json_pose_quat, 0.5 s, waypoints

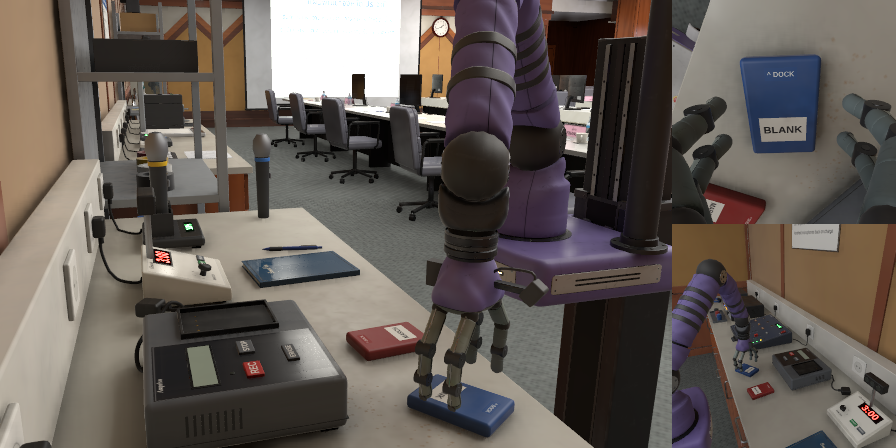R 390 367 50, 0 0 -100, 83 55 0, 95, tips 18 -55 147, 18 56 147, -18 56 147, -18 -57 147. Camera 737 956 399, -29 -93 -24, -95 30 0
{"arm": {"position": [0.390, 0.367, 0.050], "rotation": [0.001, -0.472, -0.882, -0.001], "gripper": 0.095, "thumb": [0.018, -0.055, 0.147], "index": [0.018, 0.056, 0.147], "middle": [-0.018, 0.056, 0.147], "ring": [-0.018, -0.057, 0.147]}}

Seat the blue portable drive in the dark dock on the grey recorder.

{"arm": {"position": [0.390, 0.362, 0.018], "gripper": 0.091, "thumb": [0.018, -0.054, 0.146], "index": [0.018, 0.054, 0.146], "middle": [-0.018, 0.054, 0.146], "ring": [-0.018, -0.054, 0.146]}}
